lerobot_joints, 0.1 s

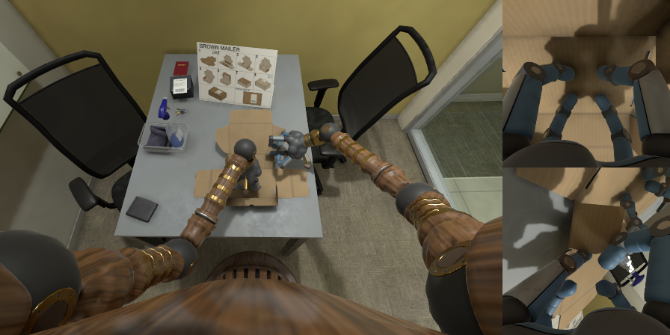R joints 50 42 -94 66 100 -55 -84, 671 -92 71, 5 76 -64, 11 64 76, 14, tips 0 0 179, 35 0 132, 0 34 132, -34 0 132. L joints -14 6 -11 88 1 -94 -18, 541 30 21, 0 0 -100, -72 69 0, 54, tips 0 37 179, 36 -2 179, 0 -36 179, -36 0 179. Torso joints 530. Base. Head 1 62. Camera 98 -1 1005, 47 1 -88, 2 -100 0
{"right_j1.pos": 50.2, "right_j2.pos": 42.2, "right_j3.pos": -94.1, "right_j4.pos": 65.8, "right_j5.pos": 100.3, "right_j6.pos": -54.8, "right_j7.pos": -84.0, "right_grip.pos": 7, "right_thumb_x.pos": 0.0, "right_thumb_y.pos": 0.4, "right_thumb_z.pos": 178.6, "right_index_x.pos": 34.6, "right_index_y.pos": 0.2, "right_index_z.pos": 132.1, "right_middle_x.pos": 0.0, "right_middle_y.pos": 34.4, "right_middle_z.pos": 132.0, "right_ring_x.pos": -34.3, "right_ring_y.pos": 0.2, "right_ring_z.pos": 132.0, "left_j1.pos": -14.4, "left_j2.pos": 6.2, "left_j3.pos": -11.4, "left_j4.pos": 87.9, "left_j5.pos": 1.2, "left_j6.pos": -93.6, "left_j7.pos": -18.2, "left_grip.pos": 27, "left_thumb_x.pos": 0.0, "left_thumb_y.pos": 37.3, "left_thumb_z.pos": 178.7, "left_index_x.pos": 36.3, "left_index_y.pos": -2.4, "left_index_z.pos": 178.5, "left_middle_x.pos": 0.0, "left_middle_y.pos": -35.9, "left_middle_z.pos": 178.8, "left_ring_x.pos": -36.5, "left_ring_y.pos": 0.1, "left_ring_z.pos": 178.7, "t1.pos": 530.1, "forward.pos": 0.0, "left.pos": 0.0, "turn_left.pos": 0.0, "pan.pos": 1.0, "tilt.pos": 62.1}

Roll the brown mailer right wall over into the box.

{"right_j1.pos": 55.9, "right_j2.pos": 41.2, "right_j3.pos": -97.7, "right_j4.pos": 72.5, "right_j5.pos": 96.2, "right_j6.pos": -51.0, "right_j7.pos": -71.9, "right_grip.pos": 8, "right_thumb_x.pos": 0.0, "right_thumb_y.pos": -0.4, "right_thumb_z.pos": 179.0, "right_index_x.pos": 34.7, "right_index_y.pos": 0.2, "right_index_z.pos": 132.0, "right_middle_x.pos": -0.9, "right_middle_y.pos": 34.4, "right_middle_z.pos": 132.0, "right_ring_x.pos": -34.4, "right_ring_y.pos": 0.1, "right_ring_z.pos": 131.9, "left_j1.pos": -14.5, "left_j2.pos": 6.1, "left_j3.pos": -11.5, "left_j4.pos": 86.6, "left_j5.pos": 1.3, "left_j6.pos": -92.6, "left_j7.pos": -18.1, "left_grip.pos": 30, "left_thumb_x.pos": 0.0, "left_thumb_y.pos": 36.1, "left_thumb_z.pos": 178.7, "left_index_x.pos": 42.3, "left_index_y.pos": 7.6, "left_index_z.pos": 178.6, "left_middle_x.pos": 0.0, "left_middle_y.pos": -41.9, "left_middle_z.pos": 177.8, "left_ring_x.pos": -38.4, "left_ring_y.pos": -1.1, "left_ring_z.pos": 179.0, "t1.pos": 529.1, "forward.pos": 0.0, "left.pos": 0.1, "turn_left.pos": 0.0, "pan.pos": 1.1, "tilt.pos": 62.1}
